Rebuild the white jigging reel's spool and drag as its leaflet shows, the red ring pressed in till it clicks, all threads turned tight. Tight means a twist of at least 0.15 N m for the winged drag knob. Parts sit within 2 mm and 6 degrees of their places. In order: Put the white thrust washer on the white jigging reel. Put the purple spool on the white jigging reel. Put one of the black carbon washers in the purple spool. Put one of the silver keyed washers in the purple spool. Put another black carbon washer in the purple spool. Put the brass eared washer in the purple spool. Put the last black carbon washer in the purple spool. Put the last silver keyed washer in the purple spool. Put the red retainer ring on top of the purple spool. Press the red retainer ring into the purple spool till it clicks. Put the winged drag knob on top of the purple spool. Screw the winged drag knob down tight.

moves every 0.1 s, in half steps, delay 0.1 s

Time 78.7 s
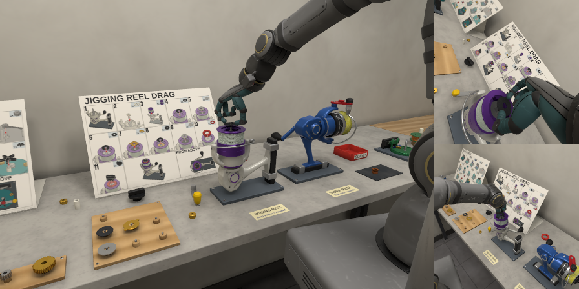C518 R510544422500600500425500566016t514518591i515558592m505537557e572469347

R503510501
R503512501
R502512499
R500510500
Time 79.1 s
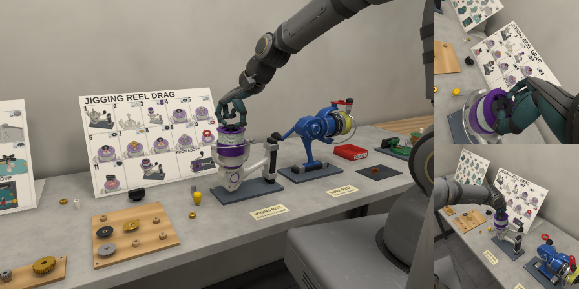C518 R510546422500600500425500566016t514518591i515558592m505537557e572469347

hold
R501504502
hold
R503500501
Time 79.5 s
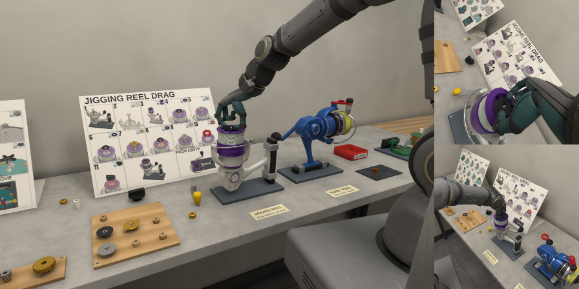C518 R509547422500600500425500566016t514518591i515558592m505537557e572469348

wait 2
Rt500501500i500498499
Rt501500500i500499500
Rt500499500i500501500
Rt500498500i500502500
